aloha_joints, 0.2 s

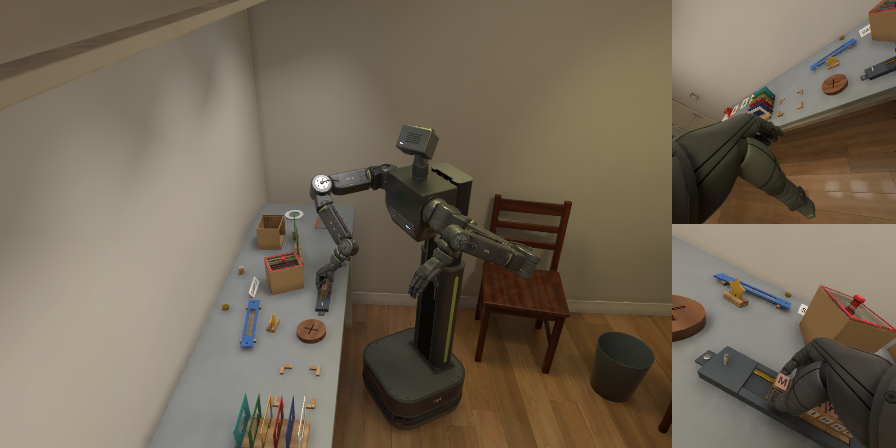R joints 92 12 -123 108 39 -75 152, 486 10 896, 16 29 -94, 87 -50 -1, 11, tips 13 22 105, 13 55 106, 6 37 60, -8 34 54, -18 33 48. L joints -65 59 94 137 89 -81 17, 302 422 1128, 0 0 -100, -100 0 0, 81, tips 13 10 103, 18 -89 104, 3 -90 105, -11 -90 102, -24 -88 86. Torso joints 764. Base. Camera 1054 1402 2079, -36 -79 -50, -91 42 -2
[-1.128, 1.035, 1.637, 2.398, 1.562, -1.422, 0.296, 1.00, 0.013, 0.010, 0.103, 0.018, -0.089, 0.104, 0.003, -0.090, 0.105, -0.011, -0.090, 0.102, -0.024, -0.088, 0.086, 1.601, 0.211, -2.153, 1.893, 0.689, -1.312, 2.655, 0.14, 0.013, 0.022, 0.105, 0.013, 0.055, 0.106, 0.006, 0.037, 0.060, -0.008, 0.034, 0.054, -0.018, 0.033, 0.048, 0.764, 0.000, 0.000, 0.000]

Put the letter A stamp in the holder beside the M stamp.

[-1.128, 1.035, 1.638, 2.398, 1.562, -1.422, 0.295, 1.00, 0.013, 0.010, 0.103, 0.018, -0.089, 0.104, 0.003, -0.090, 0.105, -0.011, -0.090, 0.102, -0.024, -0.088, 0.086, 1.630, 0.225, -2.131, 1.920, 0.718, -1.325, 2.639, 0.23, 0.013, 0.016, 0.105, 0.013, 0.061, 0.106, 0.006, 0.036, 0.060, -0.008, 0.034, 0.053, -0.018, 0.033, 0.048, 0.764, 0.000, 0.000, 0.000]
